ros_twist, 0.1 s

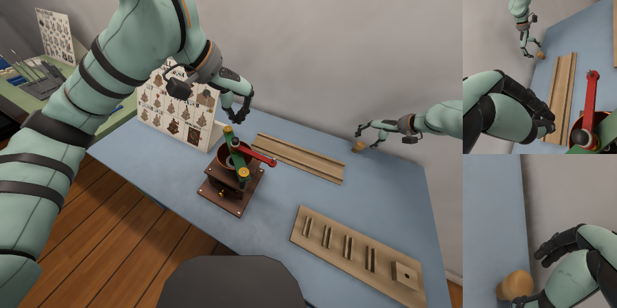R 567 -518 71, -1 0 -100, 92 39 -1, 50, tips 13 9 104, 18 71 106, 3 71 105. L 436 -13 287, 2 -1 -100, -26 96 -1, 0, tips 12 -36 104, 18 -44 105, 3 -41 105. Base. Head 0 43. Camera 167 -2 515, 60 0 -80, 0 -100 0

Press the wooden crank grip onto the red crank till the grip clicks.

right_twist: {linear: {x: 0.000, y: 0.000, z: 0.000}, angular: {x: 0.00, y: 0.00, z: 0.00}}
right_gripper: {position: 0.049}
right_thumb: {thumb_x: 0.000, thumb_y: 0.000, thumb_z: 0.000}
right_index: {index_x: 0.000, index_y: 0.000, index_z: 0.000}
right_middle: {middle_x: 0.000, middle_y: 0.000, middle_z: 0.000}
left_twist: {linear: {x: 0.000, y: 0.000, z: 0.000}, angular: {x: 0.00, y: 0.00, z: 0.00}}
left_gripper: {position: 0.000}
left_thumb: {thumb_x: 0.000, thumb_y: 0.000, thumb_z: 0.000}
left_index: {index_x: 0.000, index_y: 0.000, index_z: 0.000}
left_middle: {middle_x: 0.000, middle_y: 0.000, middle_z: 0.000}
cmd_vel: {linear: {x: 0.000, y: 0.000}, angular: {z: 0.00}}
head: {pan: 0.00, tilt: 0.00}
